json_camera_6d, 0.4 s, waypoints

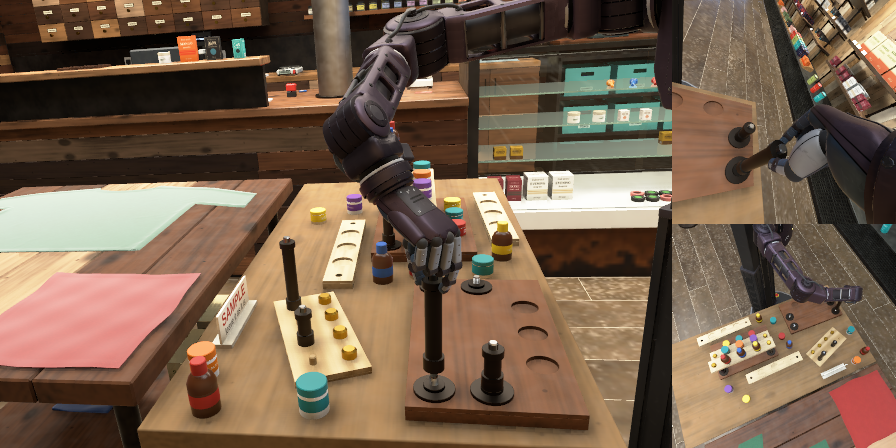R 115 68 656, 8 93 35, 70 20 -68, 11, tips 13 22 104, 13 54 105, 6 38 53, -9 36 47, -18 35 43. Base. Camera 477, -7 -94 -34
{"arm": {"position": [0.115, 0.068, 0.656], "rotation": [0.705, -0.299, 0.643, 0.705, 0.197, -0.681], "gripper": 0.011, "thumb": [0.013, 0.022, 0.104], "index": [0.013, 0.054, 0.105], "middle": [0.006, 0.038, 0.053], "ring": [-0.009, 0.036, 0.047], "little": [-0.018, 0.035, 0.043]}, "base": [0.000, 0.000, 0.000]}

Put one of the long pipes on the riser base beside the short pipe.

{"arm": {"position": [0.115, 0.072, 0.658], "rotation": [0.707, -0.295, 0.643, 0.704, 0.199, -0.682], "gripper": 0.000, "thumb": [0.016, 0.054, 0.089], "index": [0.019, 0.023, 0.089], "middle": [0.006, 0.037, 0.053], "ring": [-0.009, 0.036, 0.047], "little": [-0.018, 0.035, 0.043]}, "base": [0.000, 0.000, 0.001]}
